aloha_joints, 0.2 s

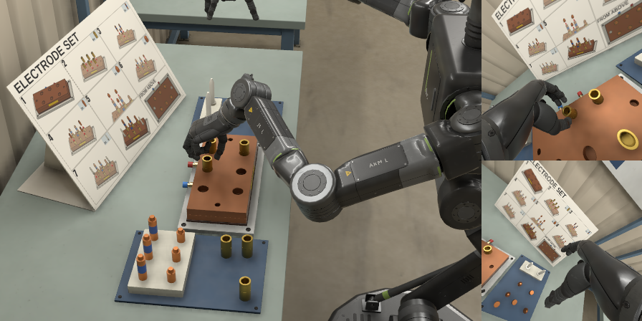R joints 87 48 -53 92 -116 95 -146, 550 -290 321, 0 0 -100, 100 0 0, 96, tips 15 -12 123, 24 105 124, 6 106 125, -10 40 66, -22 39 59. L joints 67 13 -67 82 32 -82 61, 581 3 94, 1 -4 -100, -100 0 -1, 32, tips 15 -23 125, 24 -71 126, 6 -71 126, -10 -40 66, -21 -39 59. Torso joints 330. Base. Camera 359 1396 1192, 8 -78 -62, -99 -10 0
[1.176, 0.230, -1.173, 1.436, 0.565, -1.426, 1.062, 0.34, 0.015, -0.023, 0.125, 0.024, -0.071, 0.126, 0.006, -0.071, 0.126, -0.010, -0.040, 0.066, -0.021, -0.039, 0.059, 1.512, 0.846, -0.920, 1.611, -2.022, 1.651, -2.548, 1.00, 0.015, -0.012, 0.123, 0.024, 0.105, 0.124, 0.006, 0.106, 0.125, -0.010, 0.040, 0.066, -0.022, 0.039, 0.059, 0.330, 0.000, 0.000, 0.000]

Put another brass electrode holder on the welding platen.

[1.218, 0.290, -1.143, 1.518, 0.625, -1.489, 1.049, 0.34, 0.016, -0.024, 0.125, 0.024, -0.071, 0.126, 0.006, -0.071, 0.126, -0.010, -0.040, 0.066, -0.021, -0.039, 0.060, 1.512, 0.845, -0.920, 1.613, -2.023, 1.651, -2.546, 1.00, 0.015, -0.012, 0.123, 0.024, 0.106, 0.124, 0.005, 0.106, 0.125, -0.010, 0.040, 0.067, -0.021, 0.039, 0.060, 0.330, 0.000, 0.000, 0.000]
